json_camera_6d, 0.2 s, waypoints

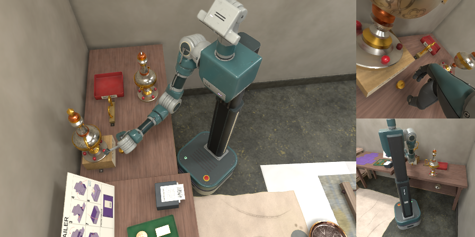R -304 149 1492, 1 51 86, -44 -77 46, 47, tips 15 16 124, 23 78 125, 6 78 125, -10 40 66, -21 39 60. Base. Camera 2165, 0 -52 -86
{"arm": {"position": [-0.304, 0.149, 1.492], "rotation": [-0.896, 0.386, -0.221, -0.445, -0.767, 0.463], "gripper": 0.047, "thumb": [0.015, 0.016, 0.124], "index": [0.023, 0.078, 0.125], "middle": [0.006, 0.078, 0.125], "ring": [-0.010, 0.040, 0.066], "little": [-0.021, 0.039, 0.060]}, "base": [0.000, 0.000, 0.000]}

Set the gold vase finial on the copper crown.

{"arm": {"position": [-0.309, 0.156, 1.503], "rotation": [-0.896, 0.385, -0.222, -0.445, -0.767, 0.463], "gripper": 0.047, "thumb": [0.015, 0.016, 0.124], "index": [0.023, 0.078, 0.125], "middle": [0.006, 0.078, 0.125], "ring": [-0.010, 0.040, 0.066], "little": [-0.022, 0.039, 0.060]}, "base": [0.000, 0.000, -0.001]}
